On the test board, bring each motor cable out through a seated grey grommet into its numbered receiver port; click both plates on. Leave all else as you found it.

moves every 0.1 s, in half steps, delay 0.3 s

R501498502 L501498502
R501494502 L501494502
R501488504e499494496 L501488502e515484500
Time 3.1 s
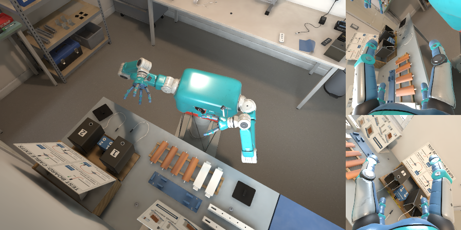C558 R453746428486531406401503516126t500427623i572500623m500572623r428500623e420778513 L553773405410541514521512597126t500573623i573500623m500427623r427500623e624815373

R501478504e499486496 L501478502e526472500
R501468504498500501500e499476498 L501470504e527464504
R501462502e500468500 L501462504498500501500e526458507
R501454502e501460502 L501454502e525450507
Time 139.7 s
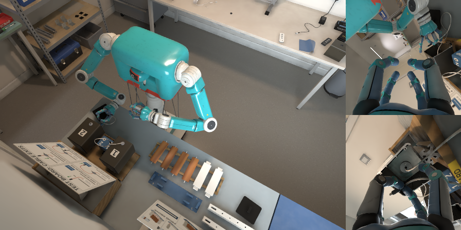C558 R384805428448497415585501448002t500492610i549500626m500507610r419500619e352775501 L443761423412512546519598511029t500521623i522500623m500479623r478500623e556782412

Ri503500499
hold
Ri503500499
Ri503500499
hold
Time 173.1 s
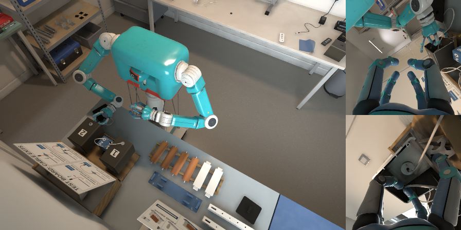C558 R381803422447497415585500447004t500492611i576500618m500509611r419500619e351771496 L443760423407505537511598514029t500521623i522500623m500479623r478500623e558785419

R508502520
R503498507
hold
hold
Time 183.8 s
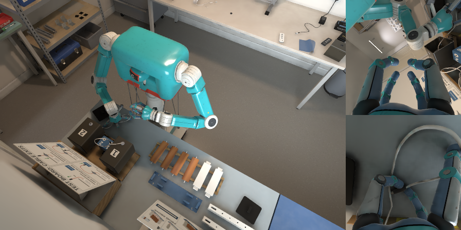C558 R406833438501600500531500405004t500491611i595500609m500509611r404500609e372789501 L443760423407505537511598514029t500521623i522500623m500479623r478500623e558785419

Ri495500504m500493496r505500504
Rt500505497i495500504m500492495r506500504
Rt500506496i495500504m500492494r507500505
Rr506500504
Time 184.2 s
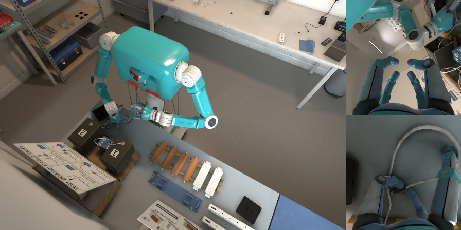C558 R406833438501600500531500405003t500492611i592500612m500508611r408500612e372789501 L443760423407505537511598514029t500521623i522500623m500479623r478500623e558785419

hold
Ri494500505m500492495
R500498500
hold
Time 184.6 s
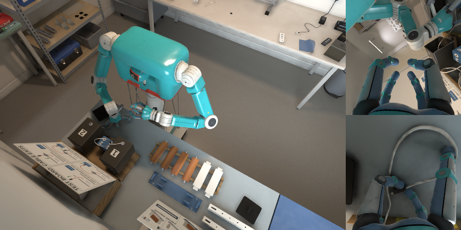C558 R406832438501600500531500405002t500492611i592500613m500508610r409500613e372789501 L443760423407505537511598514029t500521623i522500623m500479623r478500623e558785419

hold
Ri495500503r506500504
Ri498500501r504500503
Rt500502497i500500501m500495496r503500502
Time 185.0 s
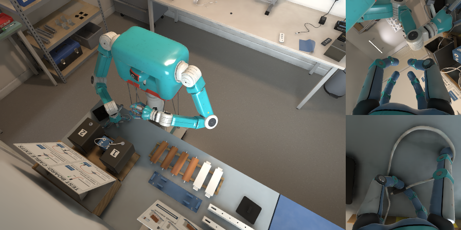C558 R406832438501600500531500405002t500492611i589500615m500508610r411500614e372789501 L443760423407505537511598514029t500521623i522500623m500479623r478500623e558785419

Rt500495499i502500499m500504499r498500498
Rt500489501i506500495m500510501r497500497
Rt500489502i504500497m500512502r496500497
Rt500492501m500510502r493500494
Ri504500496m500505501
Ri503500497m500502500r497500497
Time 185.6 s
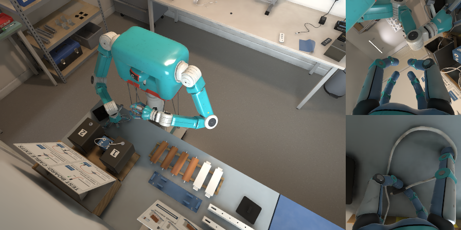C558 R406832438501600500531500405009t500488610i591500613m500511609r410500613e372789501 L443760423407505537511598514029t500521623i522500623m500479623r478500623e558785419

Rr499500499
Ri502500498
hold
R503496497i502500498
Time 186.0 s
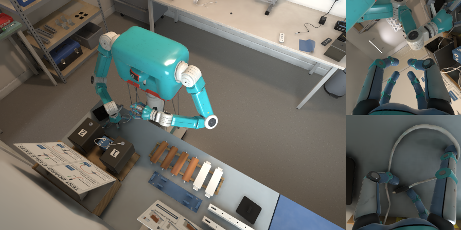C558 R406833438501600500531500405026t500480611i594500611m500519611r404500608e372789501 L443760423407505537511598514029t500521623i522500623m500479623r478500623e558785419

R503494492
R504482488i502500498
R504468488
R507454491i502500498
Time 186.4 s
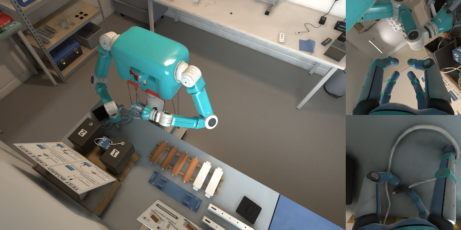C558 R406832438501600500531500405026t500480611i593500611m500520611r403500608e372789501 L443760423407505537511598514029t500521623i522500623m500479623r478500623e558785419

R509446494i502500498e482480471
R507436497e464466463
R506430500i502500498e459460458
R509434501e467462461
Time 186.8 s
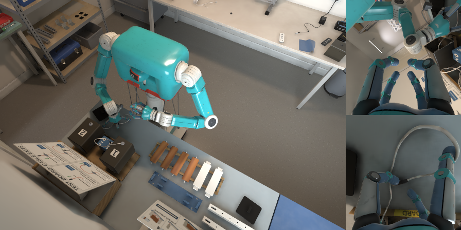C558 R407827435501600500531500405026t500480611i592500612m500520611r403500608e373788497 L443760423407505537511598514029t500521623i522500623m500479623r478500623e558785419

R509446501e474466467
R503466503i504500497e484478481
R501486502500500500500e493492494
hold
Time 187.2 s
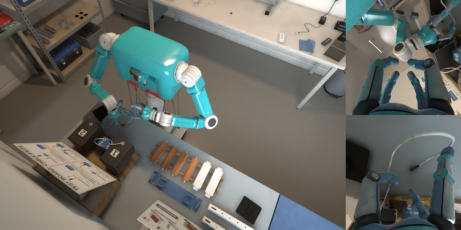C558 R409813435500600500532500405026t500480611i590500614m500520611r403500608e365780489 L443761423407505537511598514029t500521623i522500623m500479623r478500623e558785419

Ri503500497
Rt500502500i503500497m500498500 L502498499
R506498498500494500500t500502499m500497499r501500501e493490492 L513500488
R511498496500484500500t500501500m500498500r500500501e484476481 L526504474
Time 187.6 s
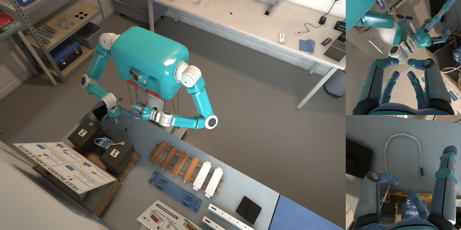C558 R409809435500600500532500405026t500480611i593500611m500520611r403500608e363777486 L443760423407505537511598514029t500521623i522500623m500479623r478500623e558785419

R515498494500474500500t500501500m500498499e481466473 L542504466
R517498493500468500500m500499500e481462469 L553500466
R520496492498466501500m500498499e484462465 L551494477
R520496490500466500500t500501500m500500501e488462466 L540490488
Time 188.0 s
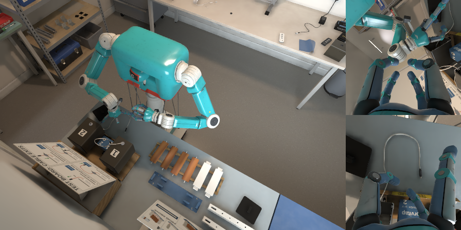C558 R411809434500600501542500409023t500481611i593500612m500518611r403500608e360773483 L448761418407505537511598514029t500521623i522500623m500479623r478500623e563783420

R520498490500464500500t500501499m500498499e497470471 L525492497
R519498493500464500500t500501500m500500501e504480477
R521498494500464500500i502500498
R520498492500466500500
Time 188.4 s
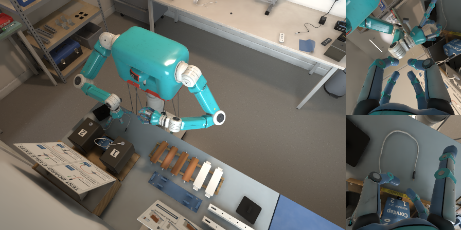C558 R415809433500600500561500421021t500482611i593500612m500517611r404500608e358766477 L457760415407506537512598514029t500521623i522500623m500479623r478500623e569780422

R520498492500466500500
R520498492500464500500i504500496
R520496492500464500500
R520496492500466500500
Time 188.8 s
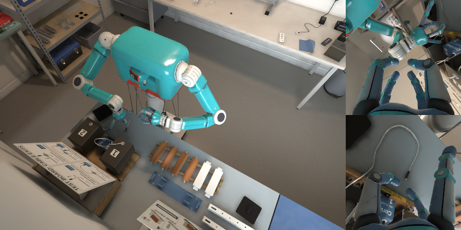C558 R419809431499600500580500440020t500483611i592500612m500517611r404500608e360763472 L457761415407506537512598514029t500521623i522500623m500479623r478500623e570780423

R520498492500466500500
R519498493500466500500
R515498494500472500500
R511498496500480500500
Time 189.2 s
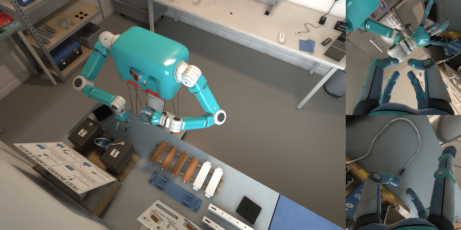C558 R423809429499600500593500463020t500483611i592500612m500517611r404500608e362760468 L457761415407506537512598514029t500521623i522500623m500479623r478500623e570780423

R507498497500488500500
hold
hold
hold
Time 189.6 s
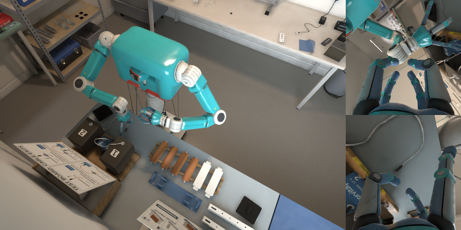C558 R426809428499600500598500481020t500483611i592500612m500517611r404500608e364758465 L457761415407505537511598514029t500521623i522500623m500479623r478500623e570780423

R497522503500502500500
R492550507500504500500
R489570509500506500500
R489576509500506500500
R490570508
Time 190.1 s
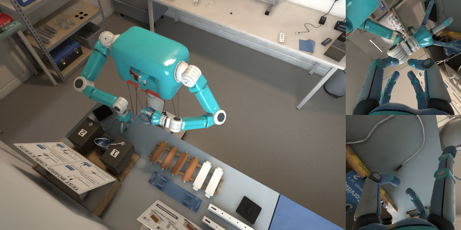C558 R426811428500600500598500481020t500483611i592500612m500517611r404500608e364759465 L457761415407505537511598514029t500521623i522500623m500479623r478500623e570780423

R493556505498502501500
R497540503
R501526502
R500516500
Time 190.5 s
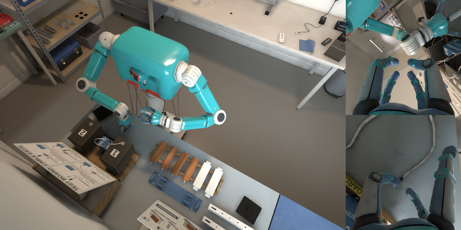C558 R424827429500600500598501478020t500483611i592500612m500517611r404500608e365765470 L457761415407506537512598514029t500521623i522500623m500479623r478500623e570780423

R500512500
R499512503t500500501i503500497m500502501
Ri503500497m500502502
Rm500503503
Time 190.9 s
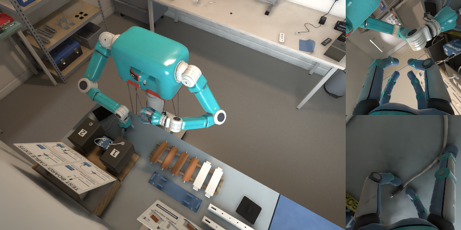C558 R424833429500600500597500478019t500483610i594500611m500515610r404500608e366768471 L457760415407506537511598514029t500521623i522500623m500479623r478500623e570780423

Rt500500501i502500498m500500501
Rt500502500i501500500m500496499r503500503
R499506503t500504498i497500503m500493497r505500504
R499502503i494500505r505500504
R501498502t500503499i495500504r505500504
Rt500502500i494500505m500497499r505500504
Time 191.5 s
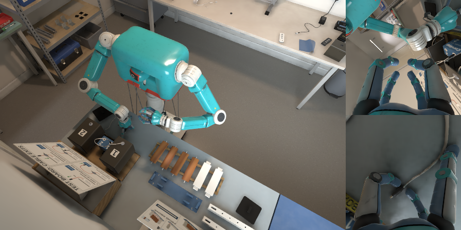C558 R424833429500600500597500478017t500484609i595500610m500515609r404500609e366768471 L457761415407505537511598514029t500521623i522500623m500479623r478500623e570780423

R500498500500500500500t500502500i492500506r505500504
Rt500502500i492500506m500498500r505500504
Rt500502500i492500506m500498500
Rt500502500m500498500r505500504
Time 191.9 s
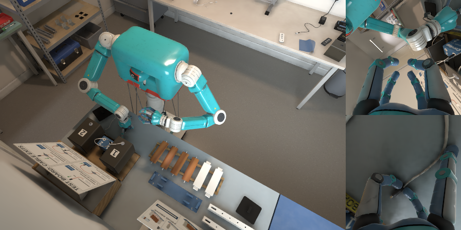C558 R424833429500600500597500478006t500489608i593500611m500508606r407500611e366768471 L457761415407505537511598514029t500521623i522500623m500479623r478500623e570780423

Rt500502500m500497500r505500504
hold
R500500500t500503499m500497499r505500504
Rm500496498
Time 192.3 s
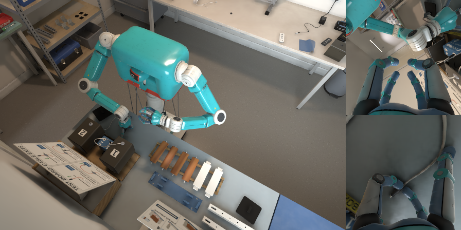C558 R424833429500600501597500478003t500490608i591500613m500507607r407500611e366768471 L457761415407506537511598514029t500521623i522500623m500479623r478500623e570780423

R500498500m500496498r505500504
Rt500503499r506500504
Rr506500505
Rt500504498
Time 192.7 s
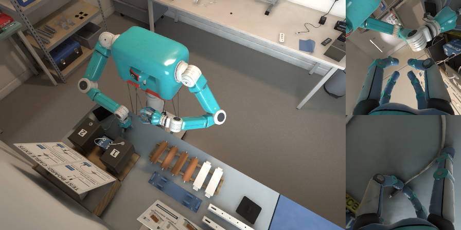C558 R424833429500600501597500478002t500491609i591500613m500507608r408500612e366768471 L457761415407506537512598514029t500521623i522500623m500479623r478500623e570780423

Rm500495498
Rm500495497
R500498500500500500500r506500504
R500494500t500505496m500493495
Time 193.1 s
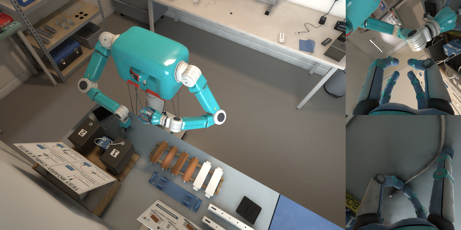C558 R424833429500600501597500478002t500491610i590500614m500507608r409500613e366767471 L457761415407506537512598514029t500521623i522500623m500479623r478500623e570780423

R498490501498500501500t500506496
R498486501m500492495r506500504
R498482501498502501500t500505497i498500501m500494496r506500504
R500484500t500503498m500496498r505500503
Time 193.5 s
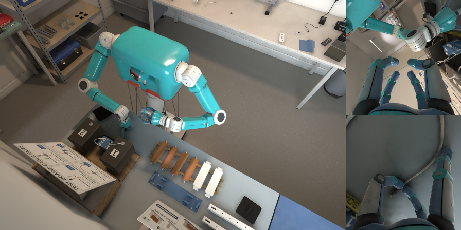C558 R424832429500600501598500478002t500491610i587500616m500507609r412500615e366767471 L457761415407505537512598514029t500521623i522500623m500479623r478500623e570780423

Rt500502499i502500498m500497499r502500501
Ri504500497
Ri506500496
Rt500503498
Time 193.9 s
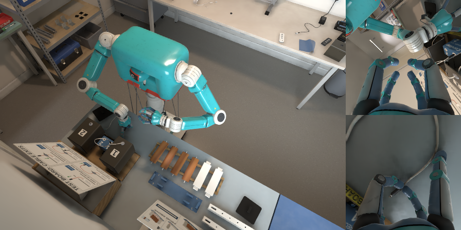C558 R424830429499600500597500477002t500491610i582500619m500507609r418500619e365766471 L457761415407505537511598514029t500521623i522500623m500479623r478500623e570780423

R503480503
R506456509498500501500
R496450510489502504500
R482464509476504510500
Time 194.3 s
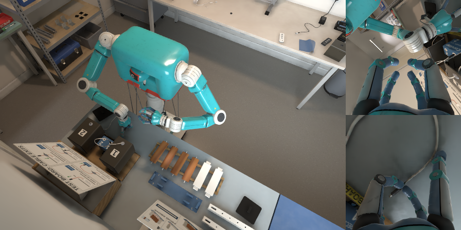C558 R424829429499600500597500477002t500491611i583500619m500507610r418500619e365766471 L457761415407506537512598514029t500521623i522500623m500479623r478500623e570780423

R474476504468504513500
R470480501467506513500t500502499i503500498m500497498
R468484502467506515500t500502499m500497498r501500500
R470486501467504515500t500502502i512500491m500498502r485500489
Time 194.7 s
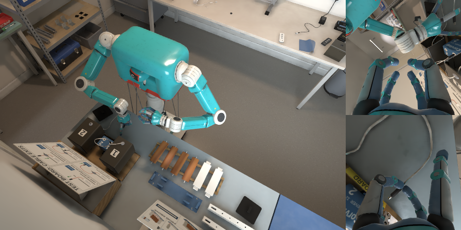C558 R422821431496599491597502476000t500493610i584500618m500506610r418500619e361764471 L457761415407505537511598514029t500521623i522500623m500479623r478500623e570780423

R483490500480502508500t500503502r485500489
hold
Rt500503498i504500496m500496497r496500496
Rt500505496i501500499m500492494r502500501
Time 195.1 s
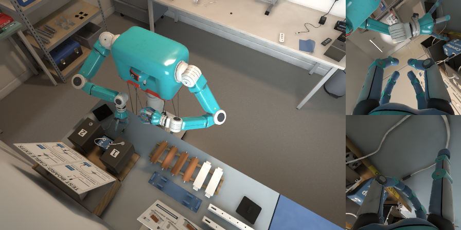C558 R415818430485593467596505471000t500494610i588500616m500505609r417500618e356763475 L457761415407505537511598514029t500521623i522500623m500479623r478500623e570780423

R504494500506496498500t500502496i501500499m500495495r502500502
R510490498511492496500t500495499i503500497m500504498r499500500
R514486497517488495500t500489501m500511500r498500498
R517486495523486493500t500489501m500512501r498500498
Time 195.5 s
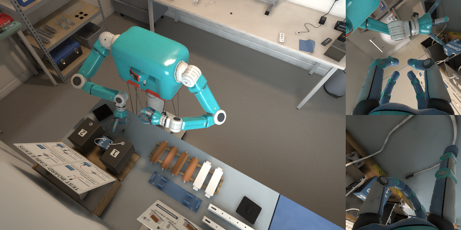C558 R415817430484592465595505470000t500495611i593500611m500505611r406500610e356763476 L457761415407505537511598514029t500521623i522500623m500479623r478500623e570780423

R519484494525484492500
R522482495527482491500
R522482495525484492500r498500498
R519484494523486493500
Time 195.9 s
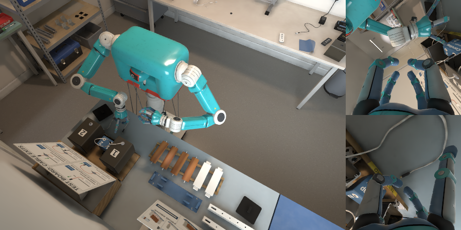C558 R418815430490596475598504479011t500487611i593500612m500512610r406500610e357760473 L457761415407505537511598514029t500521623i522500623m500479623r478500623e570780423

R516488496519488494500
R510490498516490496500r498500498
R506492500509494496500
Rr498500498
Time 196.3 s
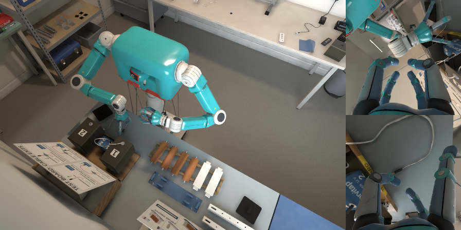C558 R422812429498600493600502492020t500483611i593500612m500517611r407500611e360757467 L457761415407506537512598514029t500521623i522500623m500479623r478500623e570780423

Rr498500498
Rr496500496
R501500502
R496518500501496502500
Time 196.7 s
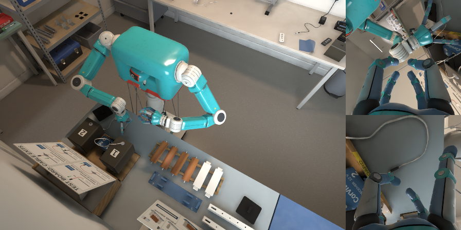C558 R424811428501600500600499497020t500483611i593500612m500517611r408500613e361756465 L457761415407506537512598514029t500521623i522500623m500479623r478500623e570780423

R488540498501492502500
R483556496500490500500
R481564495498488501500
R485560495498490501500
R493548499500494500500
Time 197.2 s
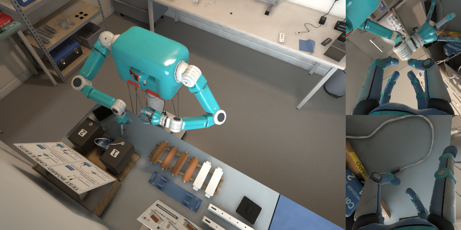C558 R422817428500600501600500500020t500483611i593500612m500517611r408500612e361757466 L457761415407505537512598514029t500521623i522500623m500479623r478500623e570780423

R497532499
R498522501
R501514502
R500510500
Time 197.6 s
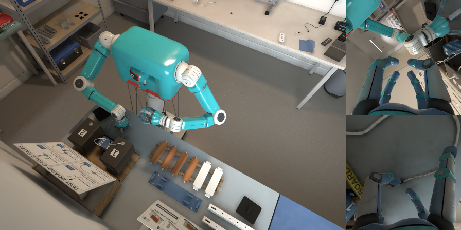C558 R420829427500600500600500506020t500483611i593500612m500517611r408500612e362761469 L457761415407506537512598514029t500521623i522500623m500479623r478500623e570780423

R500504500
hold
Rr496500496
Rr495500496
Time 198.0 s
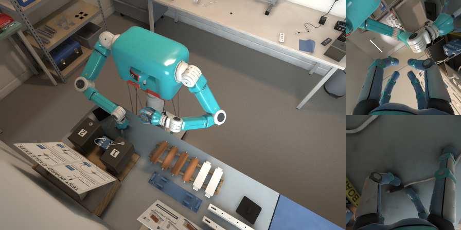C558 R419833427500600500600500506020t500483611i593500612m500517611r408500612e363763469 L457761415407506537512598514029t500521623i522500623m500479623r478500623e570780423

Rr495500495
R501502502r497500497
R501504502r497500497
Ri502500498r498500498
Ri503500498r498500498
Rm500501501
Ri503500497
Rt500502500i503500497m500499501r497500497
Rt500504501i502500498m500496501
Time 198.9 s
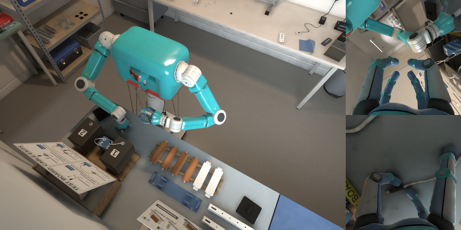C558 R420833427500600500600500506019t500483611i594500611m500516611r407500611e363763469 L457761415407506537511598514029t500521623i522500623m500479623r478500623e570780423

Ri501500499
Rt500504501m500496501
Rt500504500m500496500
Rt500504500m500496500
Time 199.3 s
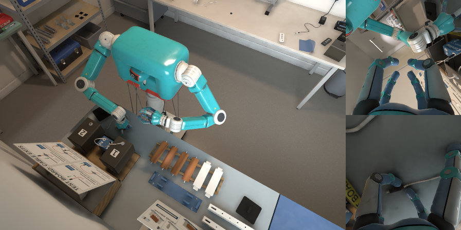C558 R420833427500600500600500506014t500486611i596500608m500514611r407500611e363763470 L457761415407505537511598514029t500521623i522500623m500479623r478500623e570780423

Rt500504501m500496501
Rt500504501m500496501
Rt500501499i499500501m500498499
Rt500504497i497500503m500494496r499500499
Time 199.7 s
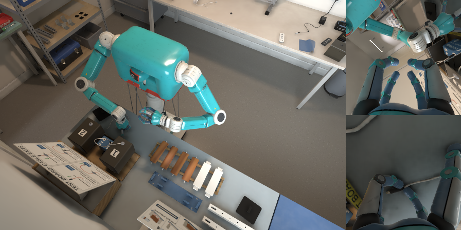C558 R420833427500600500600500506005t500491610i596500608m500510610r407500611e363763470 L457761415407505537511598514029t500521623i522500623m500479623r478500623e570780423

Rt500506496i495500504m500491494r502500502
Ri495500504r505500504
Ri495500504r506500504
Ri495500504r507500505
